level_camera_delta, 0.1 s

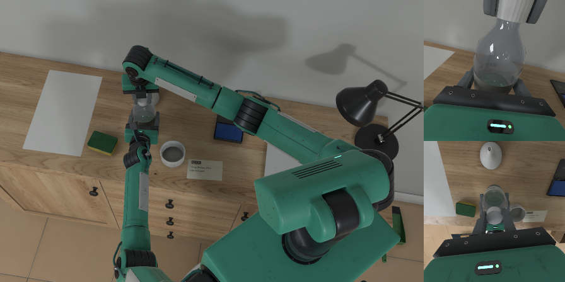R -132 1242 766, 0 100 0, 99 0 10, 34. L -131 1356 776, 3 27 96, 100 0 -4, 77. Camera 1456, 7 89 45, 100 -8 0

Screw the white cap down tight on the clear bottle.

R500500500501551499490 L500500500500500500490
